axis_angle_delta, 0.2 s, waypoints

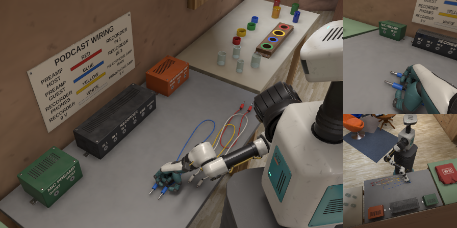R 288 -333 12, 27 34 -90, 78 -62 0, 12, tips 17 28 106, 18 66 108, 6 43 74, -10 40 66, -21 39 59. Base. Camera 380 432 1106, -11 -73 -67, -99 15 0

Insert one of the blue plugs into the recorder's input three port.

position: 0.0 0.1 -0.3; gripper: 1.3; thumb: 0.0 0.0 0.0; index: 0.0 0.0 -0.1; middle: 0.0 0.0 0.0; ring: 0.0 0.0 0.0; little: 0.0 0.0 0.0
base: 0.0 0.0 0.0
